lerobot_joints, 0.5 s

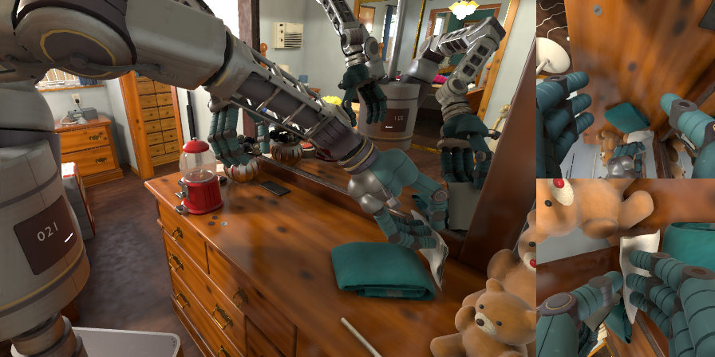R joints -2 78 26 59 71 -38 83, 1083 55 166, 73 -2 -68, -68 3 -73, 1, tips 0 -18 233, 37 18 234, 0 11 231, -37 18 234. L joints 51 25 42 122 -46 27 -103, 628 301 259, 29 -21 -94, 57 82 -1, 110, tips 0 70 232, 37 -67 234, 0 -68 235, -37 -67 235. Torso joints 226. Camera 748 -548 562, -7 90 -42, 100 7 -1
{"right_j1.pos": -1.8, "right_j2.pos": 78.4, "right_j3.pos": 26.1, "right_j4.pos": 58.9, "right_j5.pos": 70.8, "right_j6.pos": -38.2, "right_j7.pos": 82.9, "right_grip.pos": 1, "right_thumb_x.pos": 0.0, "right_thumb_y.pos": -18.4, "right_thumb_z.pos": 232.7, "right_index_x.pos": 36.8, "right_index_y.pos": 17.8, "right_index_z.pos": 234.1, "right_middle_x.pos": 0.0, "right_middle_y.pos": 11.1, "right_middle_z.pos": 230.7, "right_ring_x.pos": -36.8, "right_ring_y.pos": 18.1, "right_ring_z.pos": 234.1, "left_j1.pos": 51.1, "left_j2.pos": 25.4, "left_j3.pos": 41.6, "left_j4.pos": 121.5, "left_j5.pos": -46.1, "left_j6.pos": 27.3, "left_j7.pos": -103.2, "left_grip.pos": 54, "left_thumb_x.pos": 0.0, "left_thumb_y.pos": 70.3, "left_thumb_z.pos": 231.8, "left_index_x.pos": 36.8, "left_index_y.pos": -67.4, "left_index_z.pos": 234.4, "left_middle_x.pos": 0.0, "left_middle_y.pos": -67.5, "left_middle_z.pos": 234.7, "left_ring_x.pos": -36.8, "left_ring_y.pos": -67.2, "left_ring_z.pos": 234.8, "t1.pos": 226.4}

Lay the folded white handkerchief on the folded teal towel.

{"right_j1.pos": -0.9, "right_j2.pos": 74.6, "right_j3.pos": 24.9, "right_j4.pos": 70.4, "right_j5.pos": 64.5, "right_j6.pos": -40.3, "right_j7.pos": 93.4, "right_grip.pos": 0, "right_thumb_x.pos": 0.0, "right_thumb_y.pos": -15.9, "right_thumb_z.pos": 232.0, "right_index_x.pos": 36.9, "right_index_y.pos": 17.8, "right_index_z.pos": 234.2, "right_middle_x.pos": 0.0, "right_middle_y.pos": 4.5, "right_middle_z.pos": 227.8, "right_ring_x.pos": -36.9, "right_ring_y.pos": 18.1, "right_ring_z.pos": 234.1, "left_j1.pos": 51.0, "left_j2.pos": 25.4, "left_j3.pos": 41.6, "left_j4.pos": 121.5, "left_j5.pos": -46.2, "left_j6.pos": 27.3, "left_j7.pos": -103.0, "left_grip.pos": 55, "left_thumb_x.pos": 0.0, "left_thumb_y.pos": 70.0, "left_thumb_z.pos": 231.8, "left_index_x.pos": 36.9, "left_index_y.pos": -67.2, "left_index_z.pos": 234.5, "left_middle_x.pos": 0.0, "left_middle_y.pos": -67.5, "left_middle_z.pos": 234.7, "left_ring_x.pos": -36.9, "left_ring_y.pos": -67.0, "left_ring_z.pos": 234.9, "t1.pos": 226.3}
